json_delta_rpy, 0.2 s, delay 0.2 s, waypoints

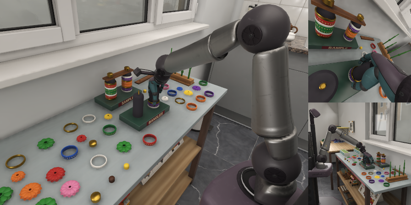R 591 54 68, -1 0 -100, 92 -39 0, 65, tips 14 6 125, 21 86 125, 4 86 126, -12 86 122, -28 88 110. Base. Camera -56 505 536, 69 -49 -53, -54 -84 8

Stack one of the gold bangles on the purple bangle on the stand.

{"arm": {"position": {"x": 0.0, "y": 0.0, "z": 20.0}, "thumb": {"thumb_x": 0.1, "thumb_y": 0.2, "thumb_z": 0.0}, "index": {"index_x": 0.0, "index_y": 0.5, "index_z": 0.0}, "middle": {"middle_x": 0.0, "middle_y": 0.8, "middle_z": 0.1}, "ring": {"ring_x": 0.0, "ring_y": 0.8, "ring_z": -0.1}, "little": {"little_x": 0.0, "little_y": 1.0, "little_z": -1.0}}, "base": {"forward": 0.0, "left": -0.1, "turn_left": 0.0}}
